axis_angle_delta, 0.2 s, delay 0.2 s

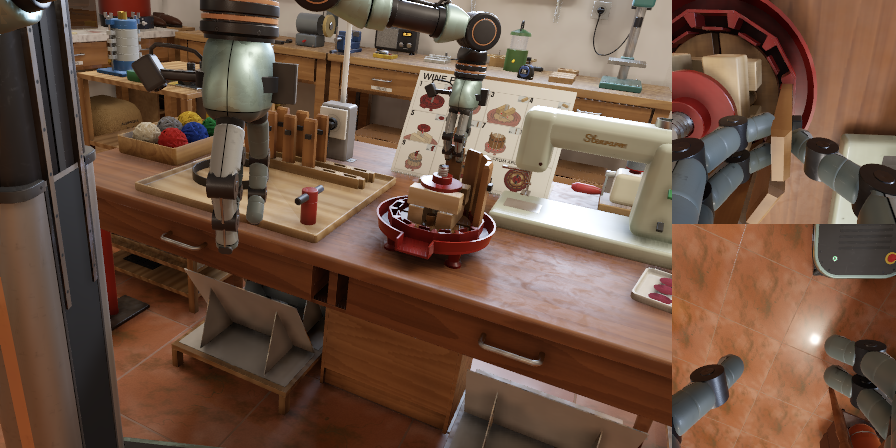R 246 -271 278, 0 -9 -100, -5 99 -9, 54, tips 0 -36 145, 12 35 146, -12 35 146. L 545 385 175, -1 -5 -100, 41 91 -4, 6, tips 0 11 145, 12 -13 146, -12 -12 147. Base. Camera 345 -691 470, -3 91 -41, 99 6 8

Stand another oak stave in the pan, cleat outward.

right position: 0.0 0.0 0.0; rotation: -0.98 -0.20 0.00 0.1; gripper: 5.5; thumb: 0.0 0.0 0.0; index: 0.0 0.0 0.0; middle: 0.0 0.0 0.0
left position: 0.0 0.0 1.0; gripper: 0.0; thumb: 0.0 0.1 0.0; index: 0.0 -0.1 0.0; middle: 0.0 -0.1 0.0
base: 0.0 0.0 0.0
